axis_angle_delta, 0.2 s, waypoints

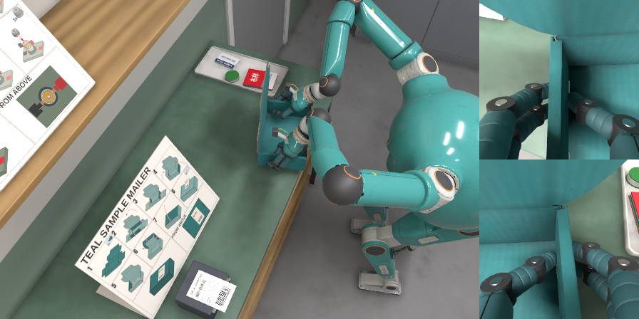R 556 -115 60, 72 -6 -69, -2 -100 7, 7, tips 0 -10 145, 12 14 147, -12 14 146. L 538 116 62, 53 16 -83, 0 -98 -19, 4, tips 0 15 144, 12 -7 146, -12 -4 145. Base. Camera 472 887 1199, 13 -56 -82, -98 -17 -4

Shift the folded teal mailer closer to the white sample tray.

right position: 0.0 0.0 0.0; rotation: -0.21 0.95 -0.23 0.1; gripper: 0.0; thumb: 0.0 0.3 -0.1; index: 0.0 -0.2 0.0; middle: 0.0 0.0 0.0
left position: 0.0 0.0 -0.1; rotation: 0.78 0.57 -0.25 0.2; gripper: 0.0; thumb: 0.0 -2.4 -1.3; index: 0.0 1.9 -0.9; middle: 0.0 1.7 -0.9
base: 1.7 -3.2 2.9
